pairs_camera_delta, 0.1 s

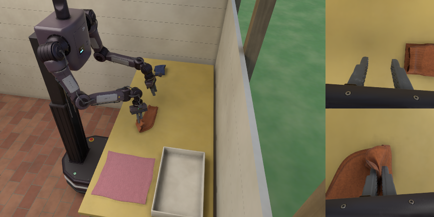R -155 86 1705, 8 89 44, -92 24 -31, 7. L -61 -124 1896, 26 75 60, -22 65 -73, 40. Base. Camera 1280, 3 -74 -68

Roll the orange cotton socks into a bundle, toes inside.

R: position x=+21 y=+7 z=+20 rotation rx=-0.7 ry=-1.2 rz=+1.3 grip=-2 | L: position x=+0 y=+0 z=+0 | base forward=+0 left=+0 turn_left=+0.0
